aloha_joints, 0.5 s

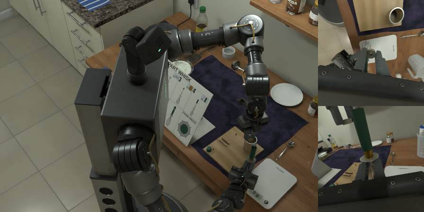R joints 22 24 -55 91 -15 13 -151, 493 36 158, 36 93 -2, 93 -36 -1, 13. L joints 103 13 -111 107 -68 7 118, 476 91 254, 0 -2 -100, 91 42 -1, 22. Torso joints 820. Base. Camera 282 -963 1570, -11 66 -74, 99 13 -4
[1.792, 0.227, -1.932, 1.869, -1.191, 0.115, 2.058, 0.20, 0.390, 0.414, -0.962, 1.587, -0.269, 0.225, -2.628, 0.12, 0.820, 0.000, 0.000, 0.000]

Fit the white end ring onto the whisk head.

[1.853, 0.077, -1.884, 1.679, -1.221, 0.250, 2.037, 0.00, 0.390, 0.414, -0.962, 1.588, -0.268, 0.225, -2.628, 0.00, 0.820, 0.000, 0.000, 0.000]
